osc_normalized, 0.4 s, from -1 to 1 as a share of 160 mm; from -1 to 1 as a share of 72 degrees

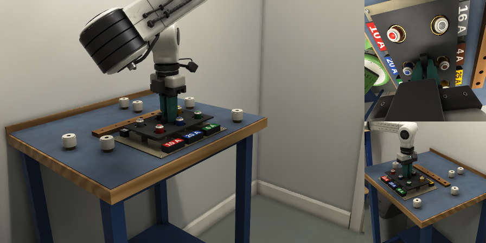R 573 -119 55, 0 0 -100, 85 -53 0, 13. Base. Camera 334 826 373, 20 -93 -32, -98 -20 -3

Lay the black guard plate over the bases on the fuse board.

[-0.001, -0.001, -0.081, -0.005, -0.004, 0.000, 0.39, 0.000, 0.000, 0.000]
